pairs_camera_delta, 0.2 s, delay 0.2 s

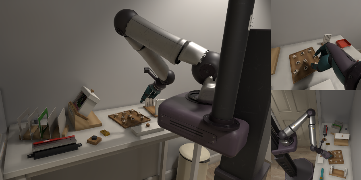R 41 53 1166, -57 76 31, 13 -28 95, 18, tips 15 23 125, 15 70 126, 6 43 74, -10 40 66, -22 39 59. Base. Camera 533, 4 -96 -29

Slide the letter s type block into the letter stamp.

position x=-1 y=+14 z=+4 rotation rx=+0.1 ry=+0.0 rz=+0.1 grip=-1 thumb thumb_x=+0 thumb_y=+0 thumb_z=+0 index index_x=+0 index_y=+0 index_z=+0 ring ring_x=+0 ring_y=+0 ring_z=+0 little little_x=+0 little_y=+0 little_z=+0
